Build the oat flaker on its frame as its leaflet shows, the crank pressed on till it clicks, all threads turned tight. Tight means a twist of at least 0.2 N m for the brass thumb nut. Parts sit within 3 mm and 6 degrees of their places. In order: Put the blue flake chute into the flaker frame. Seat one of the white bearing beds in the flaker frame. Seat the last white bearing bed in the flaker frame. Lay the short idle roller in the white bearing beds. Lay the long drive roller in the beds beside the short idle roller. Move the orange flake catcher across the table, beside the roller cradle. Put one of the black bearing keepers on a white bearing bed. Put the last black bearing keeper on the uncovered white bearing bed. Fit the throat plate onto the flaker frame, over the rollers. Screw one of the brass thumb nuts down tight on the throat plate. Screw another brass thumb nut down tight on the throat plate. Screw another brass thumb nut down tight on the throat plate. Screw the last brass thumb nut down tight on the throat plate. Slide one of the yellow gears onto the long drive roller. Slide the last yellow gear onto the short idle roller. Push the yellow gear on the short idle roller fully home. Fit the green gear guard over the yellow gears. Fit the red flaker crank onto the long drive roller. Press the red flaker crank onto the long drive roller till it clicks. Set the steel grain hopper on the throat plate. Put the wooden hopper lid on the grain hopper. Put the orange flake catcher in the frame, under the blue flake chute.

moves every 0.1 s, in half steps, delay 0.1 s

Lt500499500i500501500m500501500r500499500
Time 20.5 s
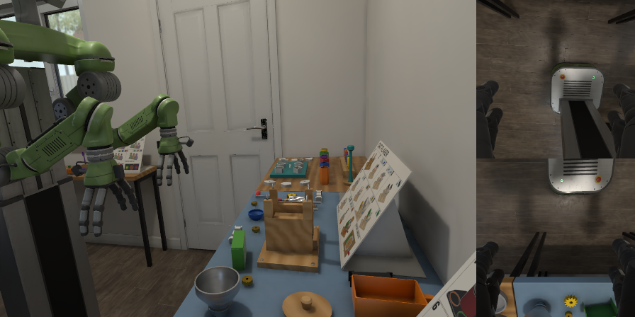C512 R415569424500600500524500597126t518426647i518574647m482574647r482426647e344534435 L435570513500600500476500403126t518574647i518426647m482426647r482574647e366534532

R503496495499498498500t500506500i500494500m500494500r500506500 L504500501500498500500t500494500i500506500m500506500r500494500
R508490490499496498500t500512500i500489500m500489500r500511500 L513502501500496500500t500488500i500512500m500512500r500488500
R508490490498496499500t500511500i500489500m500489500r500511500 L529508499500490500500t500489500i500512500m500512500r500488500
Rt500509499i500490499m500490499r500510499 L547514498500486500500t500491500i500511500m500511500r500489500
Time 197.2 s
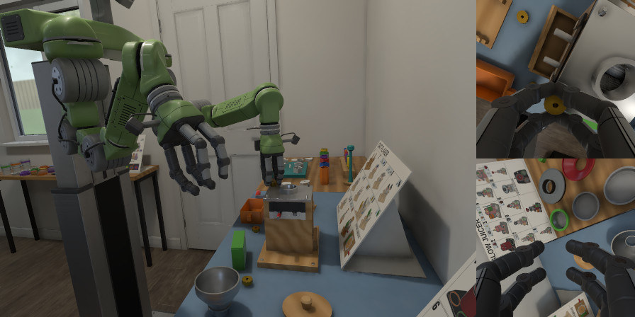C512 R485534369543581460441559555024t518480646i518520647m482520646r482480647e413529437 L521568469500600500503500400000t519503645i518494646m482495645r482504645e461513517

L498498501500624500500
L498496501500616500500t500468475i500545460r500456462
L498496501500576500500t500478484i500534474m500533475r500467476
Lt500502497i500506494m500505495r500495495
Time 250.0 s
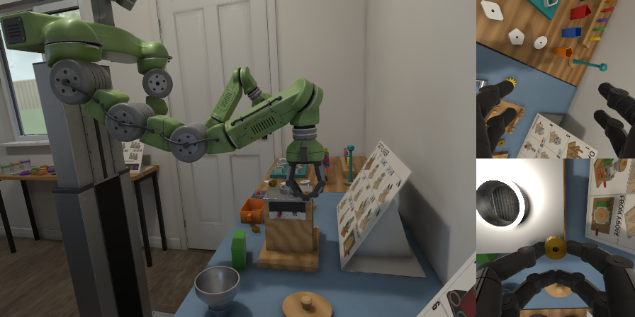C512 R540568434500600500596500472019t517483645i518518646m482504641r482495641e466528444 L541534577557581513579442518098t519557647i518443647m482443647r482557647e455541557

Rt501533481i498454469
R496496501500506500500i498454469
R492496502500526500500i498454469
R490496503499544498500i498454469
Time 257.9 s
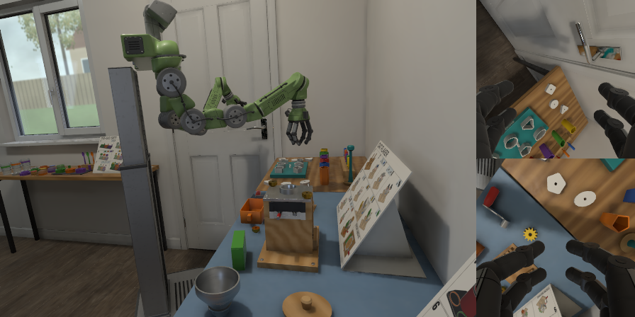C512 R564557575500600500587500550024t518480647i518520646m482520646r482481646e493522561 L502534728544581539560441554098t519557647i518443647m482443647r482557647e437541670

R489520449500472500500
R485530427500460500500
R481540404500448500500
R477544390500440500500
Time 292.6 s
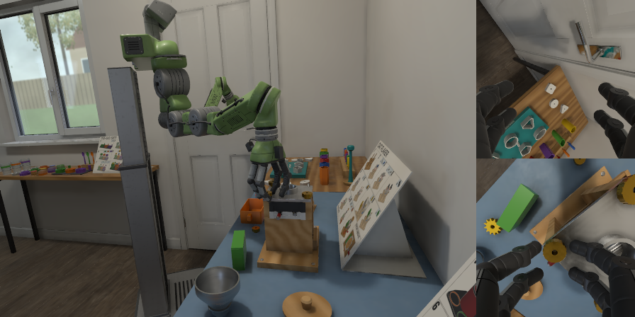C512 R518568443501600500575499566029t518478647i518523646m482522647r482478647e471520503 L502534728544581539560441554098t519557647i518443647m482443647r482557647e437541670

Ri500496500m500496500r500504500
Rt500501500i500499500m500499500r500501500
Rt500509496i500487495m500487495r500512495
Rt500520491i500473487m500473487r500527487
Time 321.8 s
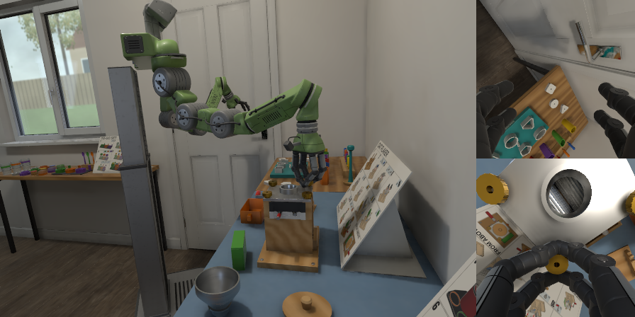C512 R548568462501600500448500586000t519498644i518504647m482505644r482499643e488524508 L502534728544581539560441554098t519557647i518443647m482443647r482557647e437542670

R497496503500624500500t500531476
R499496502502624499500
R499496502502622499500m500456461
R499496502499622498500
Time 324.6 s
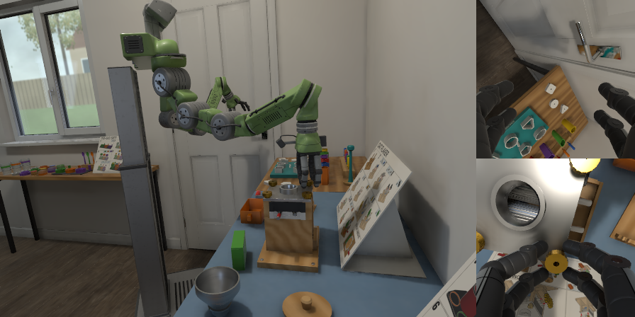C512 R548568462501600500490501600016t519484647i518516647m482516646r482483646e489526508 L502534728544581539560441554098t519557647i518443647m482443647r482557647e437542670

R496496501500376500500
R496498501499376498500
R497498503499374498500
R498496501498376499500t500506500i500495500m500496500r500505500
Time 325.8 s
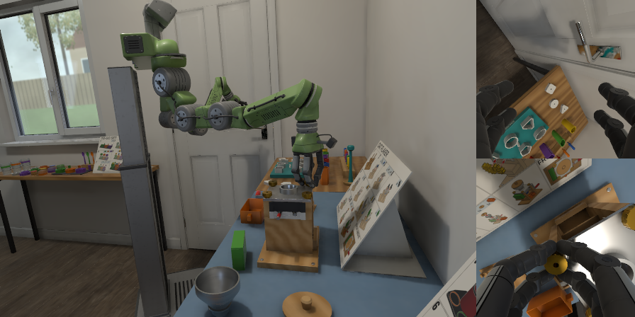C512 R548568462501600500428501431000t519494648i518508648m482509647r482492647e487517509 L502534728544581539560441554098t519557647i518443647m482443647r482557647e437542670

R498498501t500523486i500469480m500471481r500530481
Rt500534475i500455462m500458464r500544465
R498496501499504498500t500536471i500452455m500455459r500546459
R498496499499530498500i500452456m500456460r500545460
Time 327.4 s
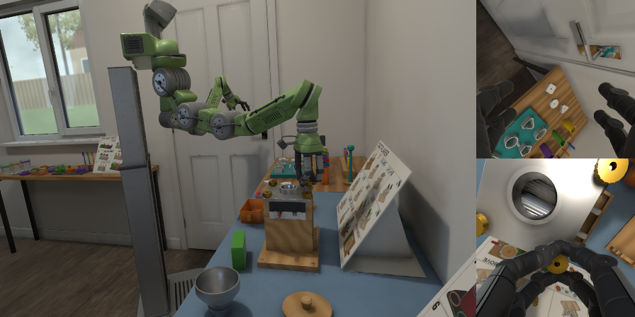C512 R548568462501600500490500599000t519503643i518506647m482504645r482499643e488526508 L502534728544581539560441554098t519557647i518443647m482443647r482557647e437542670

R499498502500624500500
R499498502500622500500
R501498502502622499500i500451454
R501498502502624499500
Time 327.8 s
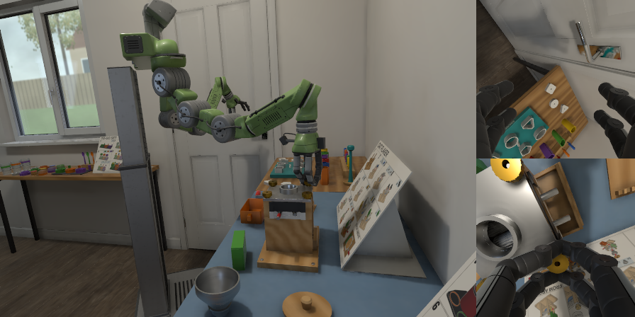C512 R547568462501600499570500571000t520503642i518507648m482506645r482498643e489528507 L502534728544581539560441554098t519557647i518443647m482443647r482557647e437542670

R501496502500624500500m500455460
R500496500500624500500
R498498501500624500500
R496498501502624499500i500449453m500454459
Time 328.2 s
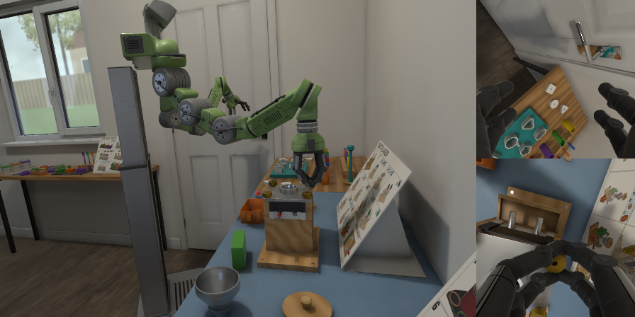C512 R548568462500600500600500490000t520503642i518508648m482507646r482498643e490530507 L502534728544581539560441554098t519557647i518443647m482443647r482557647e437542670

R496498501499622498500
R497498503499598498500t498524482i500452458m500457464r500538468
R497498503500554500500t499508494i500470479m500474483r500520486
R499498502500494500500t499488503i500496495m500499498r500496500
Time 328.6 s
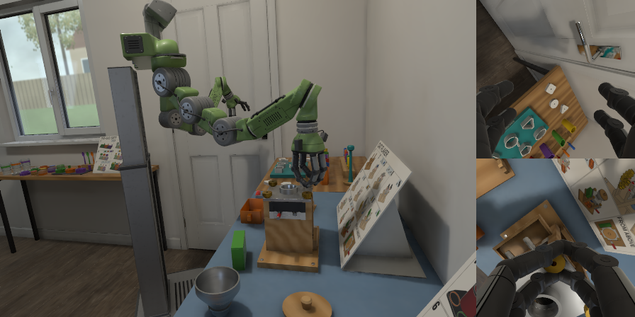C512 R548568462501600499561499420000t520503642i518509648m482507646r482498643e490531507 L502534728544581539560441554098t519557647i518443647m482443647r482557647e437542670

R499498502500430500500t499481504i500507498m500511501r500485503
R497498503500390500500t499483505r500486504
R495498503500376500500r500488503
R496496501500376500500r500494502
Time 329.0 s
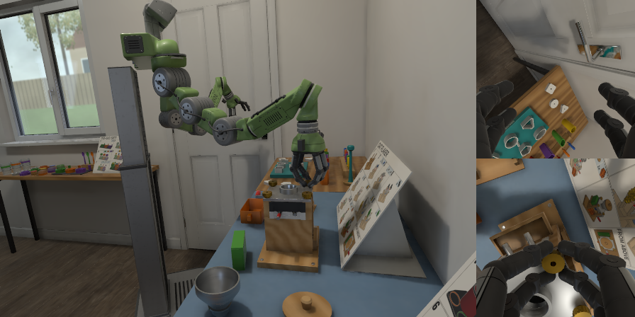C512 R548568462501600500585500447009t519487645i518512646m482513646r482489645e490530507 L502534728544581539560441554098t519557647i518443647m482443647r482557647e437542670

R496496501498376501500
R498498501498376499500r500499500
R499498502499376498500
R498498501500376500500r500501500
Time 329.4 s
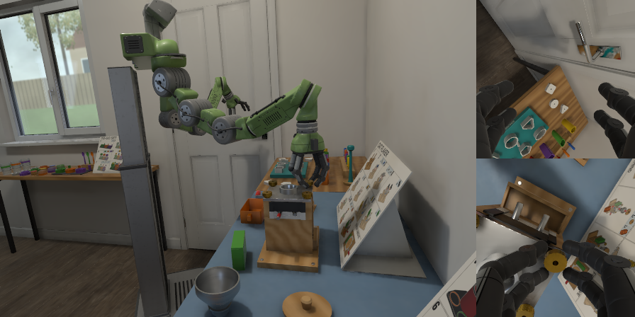C512 R548568462501600500595499533016t519484647i518516647m482516646r482483647e489529507 L502534728544581539560441554098t519557647i518443647m482443647r482557647e437542670

R496498501498374501500
R497498503498374501500
R497498503498376501500
R499498502498376501500
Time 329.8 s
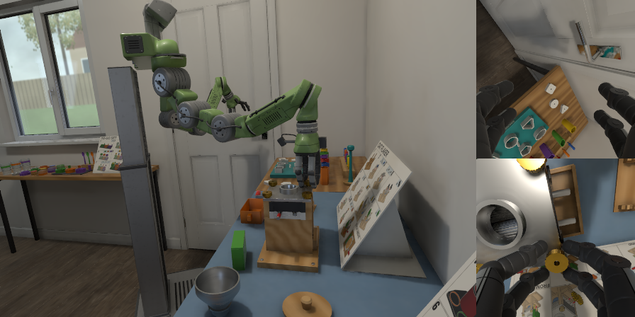C512 R548568462501600500533500594016t519484647i518516647m482516646r482484647e489527507 L502534728544581539560441554098t519557647i518443647m482443647r482557647e437542670

R498498501500376500500
R496498501500376500500
R496496501499376498500
R496496501498376499500
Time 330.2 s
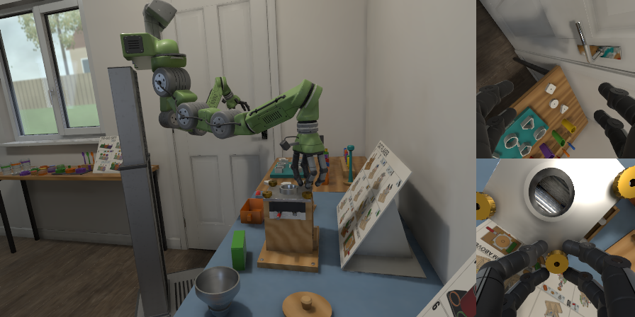C512 R548568462500600500448500585016t519484647i518516646m482516646r482484647e488524508 L502534728544581539560441554098t519557647i518443647m482443647r482557647e437542670

R498498501498376501500
R499498502498376501500t500505500i500495500m500496500r500506500
R499498502500376500500
R496498501499376498500t500505500i500495500m500496500r500506500
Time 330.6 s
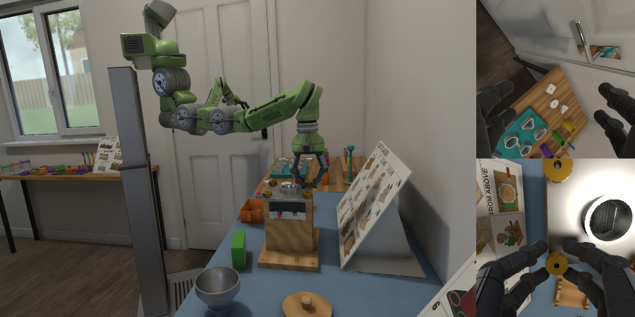C512 R548568462500600500401500513015t519485647i518515647m482516646r482485647e488521508 L502534728544581539560441554098t519557647i518443647m482443647r482557647e437542670

R496496501499376498500t500505500i500495500m500496500r500506500
R496498501498402501500t500505500i500495500m500496500r500506500
R498498501498450501500t500505500i500495500m500496500r500501499
R498498501t500504500i500495500m500495500
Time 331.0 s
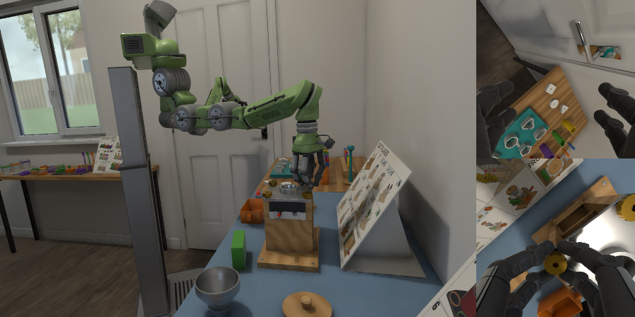C512 R548568462501600500424500435001t519492647i518509647m482511646r482491648e487517509 L502534728544581539560441554098t519557647i518443647m482443647r482557647e437542670

Rm500495500
Rt500501499i500498499m500497499r500502499
Rt500505498i500494497m500495498r500507498
R498498501500502500500
R498498501500530500500t500515492i500479488m500481489r500522489
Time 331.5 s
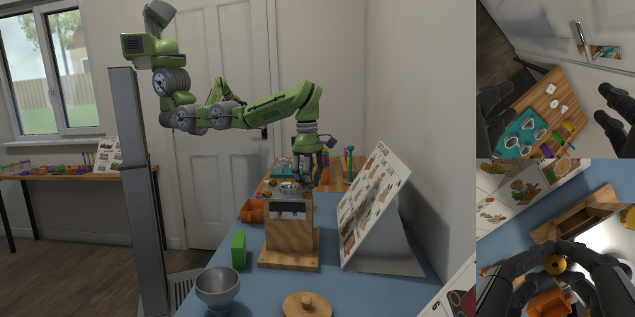C512 R548568462501600500428500431000t519494647i518507647m482508647r482491647e487517509 L502534728544581539560441554098t519557647i518443647m482443647r482557647e437542670

R498498501500576500500t500525485i500466477m500467478r500535478
R498496501501610498500t500534475i500455462m500457464r500544463
R498496499501622498500t499536472i500453457m500456460r500545459
R498496499500624500500i500455459m500458463r500543461
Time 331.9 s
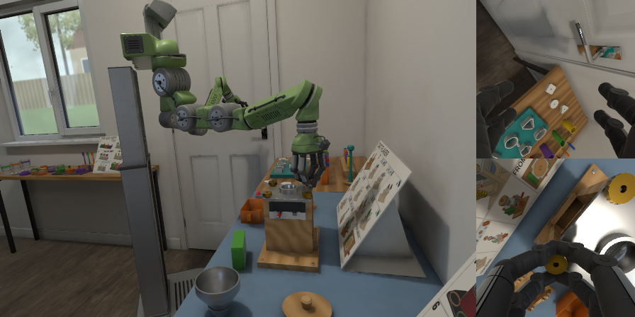C512 R548568462501600500405501470000t519497646i518504645m482503644r482497645e487520509 L502534728544581539560441554098t519557647i518443647m482443647r482557647e437542670

R498496499500626500500t499533474
R498496501500626500500
R498496501502626499500r500543460
R499494498502624499500
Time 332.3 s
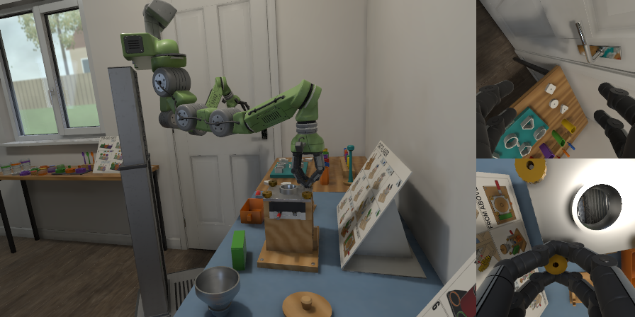C512 R548568462501600500416501554000t519498645i518503645m482503644r482497645e488523508 L502534728544581539560441554098t519557647i518443647m482443647r482557647e437542670

R499494498500624500500
R498496501500624500500
R498496501500624500500
R498496499502624499500t499534473
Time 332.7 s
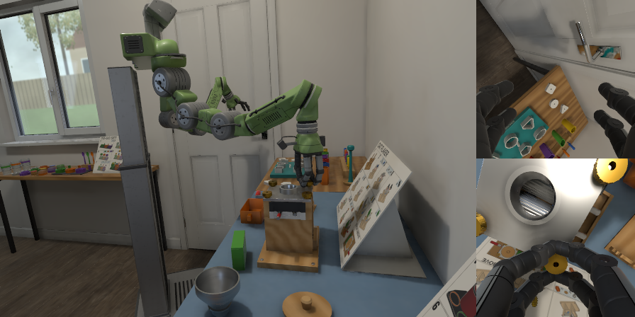C512 R548568462501600500490500599000t519497646i518504645m482503644r482496645e488526508 L502534728544581539560441554098t519557647i518443647m482443647r482557647e437542670

R498496499502624499500r500545459
R498494499500624500500i500456460
R498494501500624500500
R498496501500624500500
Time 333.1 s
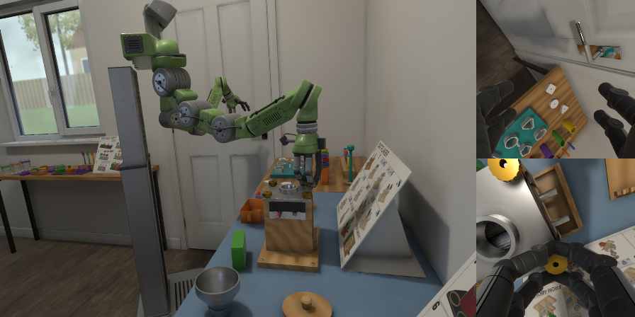C512 R548568462500600500570500571000t519497645i518503645m482503644r482495646e489528507 L502534728544581539560441554098t519557647i518443647m482443647r482557647e437542670

R498496499499624498500
R498494499499624498500
R498494499502622499500
R498496499502624499500
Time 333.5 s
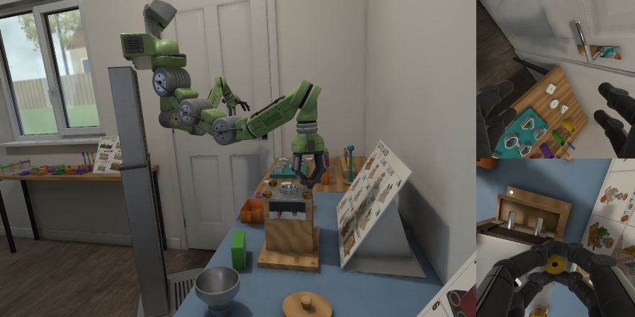C512 R548568462501600499600499490000t519497646i518502644m482503644r482495646e489530507 L502534728544581539560441554098t519557647i518443647m482443647r482557647e437542670

R498496501500624500500
R496496501500598500500t499531477i500460466m500462469r500542464
R496496501499554498500t499516489i500478485m500479486r500525483
R498496501499492498500t499496498i500503499m500503500r500500497
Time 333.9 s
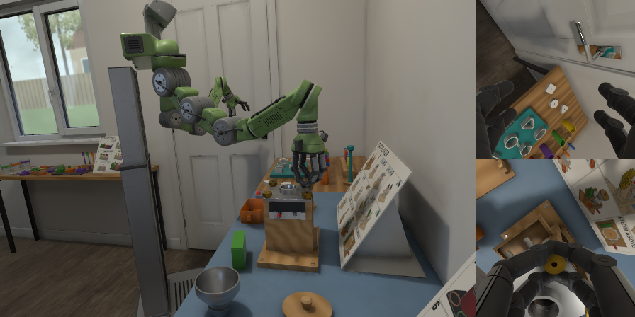C512 R548568462500600500561500420000t519496646i518502644m482503644r482495646e490531507 L502534728544581539560441554098t519557647i518443647m482443647r482557647e437542670

R497496503500430500500t499489500i500514502m500514503r500488501
R497494503500390500500t499490501
R496494501498378501500t500490502i500514503m500515504r500489502
R496498501498376501500t500496501i500507502m500506502r500495501
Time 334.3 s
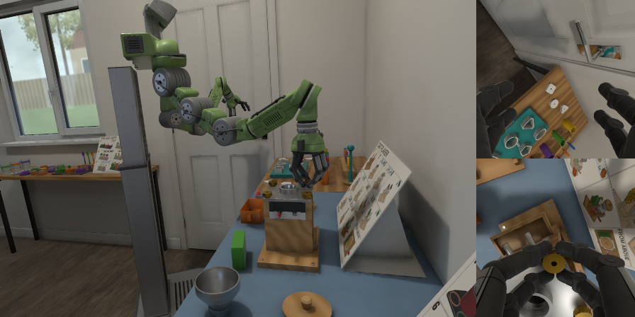C512 R548568462501600500585499447008t518487645i518511645m482511645r482488646e490530507 L502534728544581539560441554098t519557647i518443647m482443647r482557647e437541670

R497500503500374500500t500499501i500502501m500502501r500499501
R499498502500376500500m500499500
R499498502498376501500t500501500r500501500
R499498502498376501500
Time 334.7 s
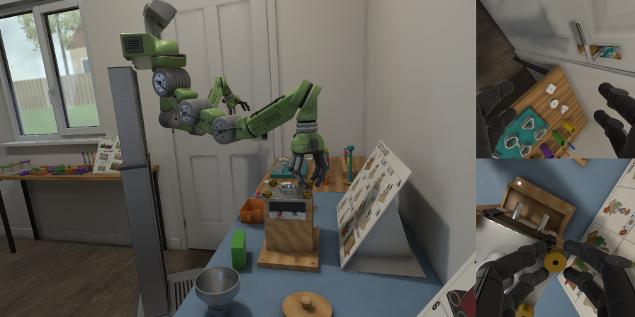C512 R548568462501600500594499533018t518483647i518517647m482517647r482483647e489529507 L502534728544581539560441554098t519557647i518443647m482443647r482557647e437542670

R497498503500374500500
R496498501500376500500
R496498501498376501500
R496498501498376501500
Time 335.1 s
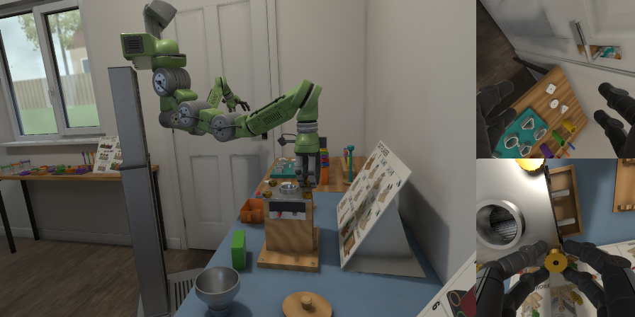C512 R548568462501600500534500594017t518484647i518516647m482516647r482484647e489527507 L502534728544581539560441554098t519557647i518443647m482443647r482557647e437542670

R498496501499374498500
R496498501500376500500
R496498501498376501500
R499498502498376499500
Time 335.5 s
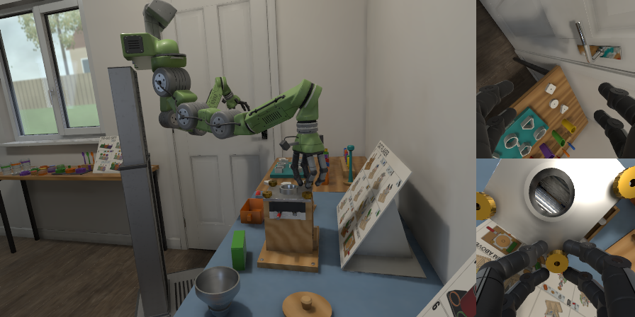C512 R548568462501600500448500585017t518484646i518517647m482516647r482484647e488524508 L502534728544581539560441554098t519557647i518443647m482443647r482557647e437542670

R499498502499376498500
R496498501500376500500t500505500i500495500m500495500r500505500
R496498501498376501500
R498498501498376499500t500505500i500495500m500495500r500505500
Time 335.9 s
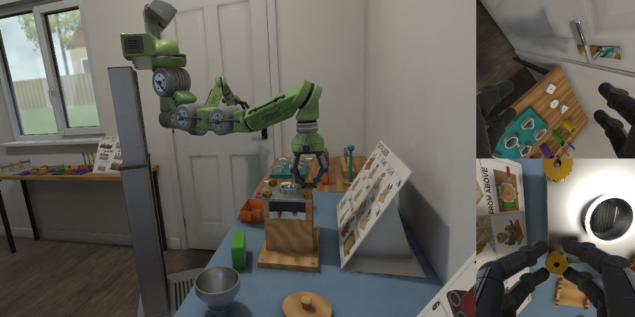C512 R548568462501600500401501513015t518485647i518515647m482516647r482485647e488521508 L502534728544581539560441554098t519557647i518443647m482443647r482557647e437542670

R499498502499376498500t500505500i500494500m500494500r500505500
R496498501500402500500t500505500i500495500m500495500r500505500
R496498501500448500500t500505500i500494500m500501500r500505500
Rt500503499i500494498m500495498r500506498
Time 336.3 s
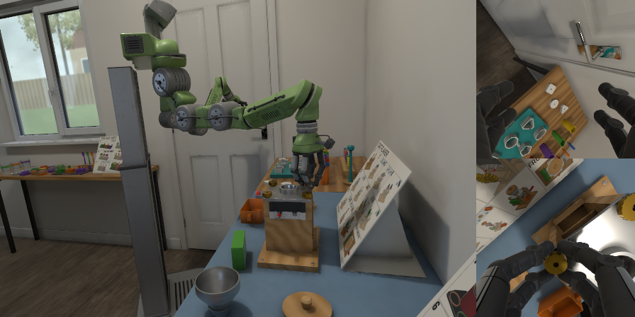C512 R548568462501600500423501436001t518492647i518509647m482508647r482491647e487517509 L502534728544581539560441554098t519557647i518443647m482443647r482557647e437542670

Rt500516491i500475486m500475486r500525486
Rt500526483i500463474m500462475r500536474
Rt500528481i500461470m500461471r500538471
R500496500498504501500t500528480i500461468m500461469r500540468
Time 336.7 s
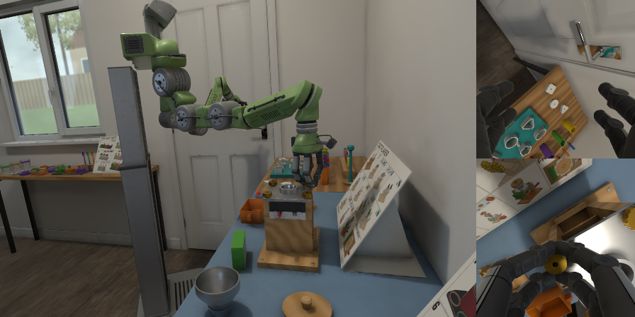C512 R548568462501600500428501431000t519496645i518503645m482503644r482496645e487517509 L502534728544581539560441554098t519557647i518443647m482443647r482557647e437542670

R500496500500530500500t500531477i500457463m500458464r500543463
R500494500500576500500t499532475i500456459m500457461r500544460
R498496499500612500500
R500496500499624498500i500457460m500458462
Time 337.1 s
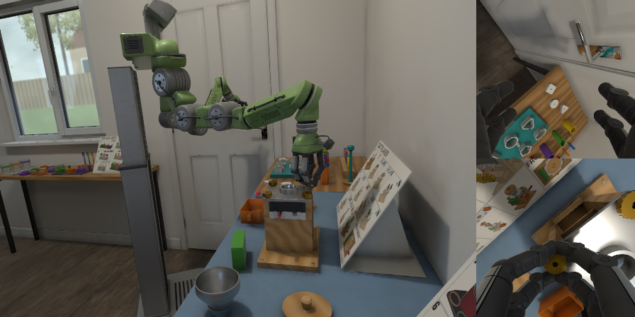C512 R547568462500600500413500450000t519497644i518503645m482502644r482497645e487518509 L502534728544581539560441554098t519557647i518443647m482443647r482557647e437542670

R500496500499626498500
R500496500500626500500i500456460
R499496498502626499500
R499496498502626499500r500545459
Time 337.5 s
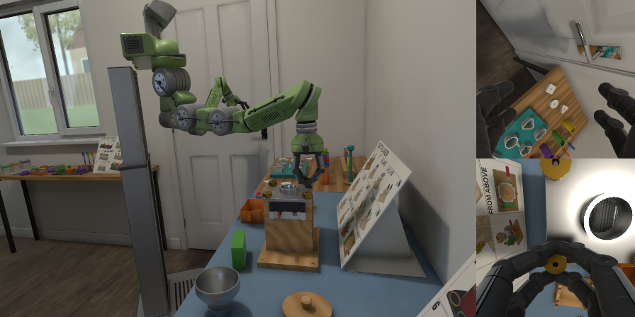C512 R548568462501600500406501535000t519497644i518504645m482502644r482496646e488522509 L502534728544581539560441554098t519557647i518443647m482443647r482557647e437541670

R498496501500626500500t500530477i500455459
R498496501500626500500i500455458
R498496501500626500500r500546458
R498496501502626499500
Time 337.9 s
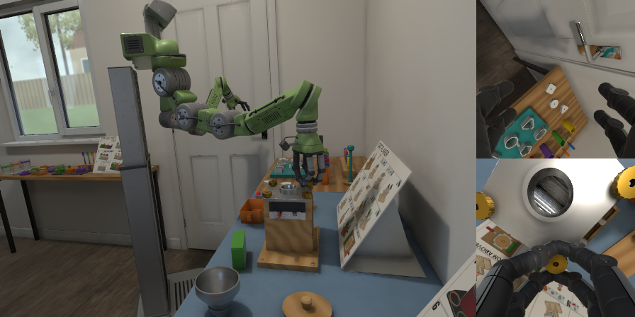C512 R548568462501600500468501595000t519499643i518505646m482502644r482495646e488525508 L502534728544581539560441554098t519557647i518443647m482443647r482557647e437542670

R498496501502624499500
R498496501502624499500r500547457
R498496501500624500500
R498496501500624500500i500453457
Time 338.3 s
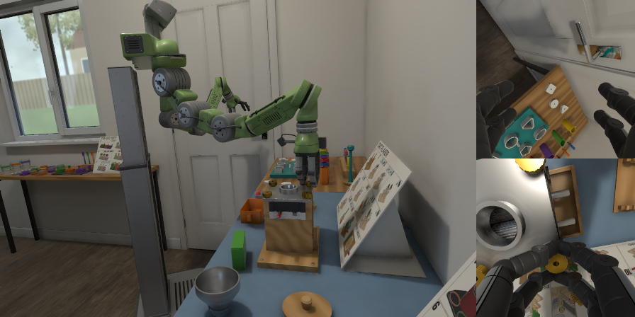C512 R548568462501600500554500584000t520499643i518506646m482502644r482494647e489528507 L502534728544581539560441554098t519557647i518443647m482443647r482557647e437542670

R498496501500624500500t498526480
R498496501502624499500
R498496501501624498500
R498496501499624498500
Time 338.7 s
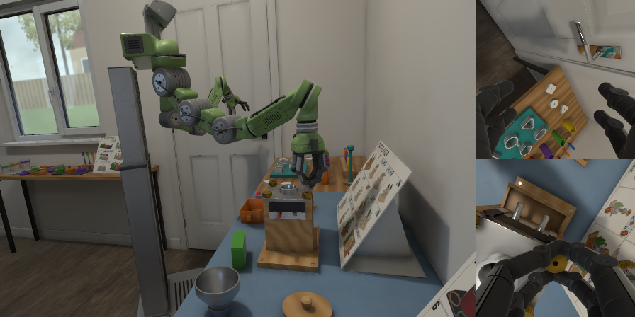C512 R548568462500600500599500511000t520502641i518506647m482502644r482494647e489529507 L502534728544581539560441554098t519557647i518443647m482443647r482557647e437542670

R498496501500624500500
R498496501502622499500i500452456
R496498501502624499500i500452455
R497498503502624499500
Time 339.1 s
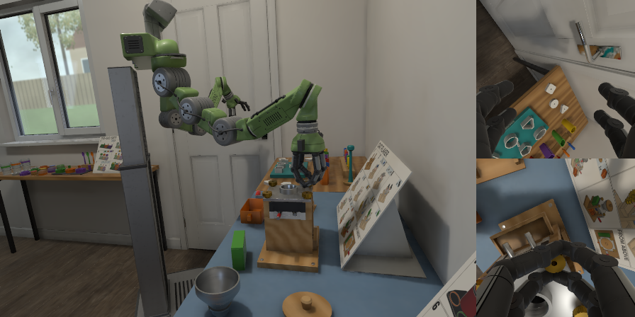C512 R548568462501600500572499430000t520502641i518507647m482502644r482494647e490531507 L502534728544581539560441554098t519557647i518443647m482443647r482557647e437542670

R497498503500596500500
R497498503500550500500
R499498504
Rt499521486i500456463m500462470r500542465
